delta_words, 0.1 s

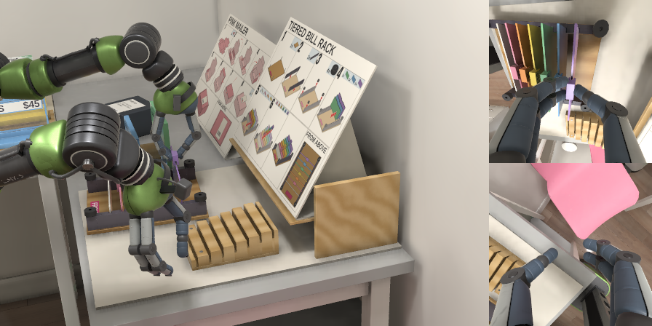R -141 562 915, 22 97 -12, -49 0 -87, 38, tips 0 -28 145, 12 27 146, -12 27 146. L -176 570 1346, -10 99 -6, 98 11 17, 5, tips 0 12 144, 12 -11 146, -12 -10 147. Base. Camera 691, -2 41 91, 100 5 0

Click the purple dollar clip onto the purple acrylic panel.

R right 0 open 1t500501500i500500500m500499500 L right 0 close 5t500493497i500506497m500507497 B500500500
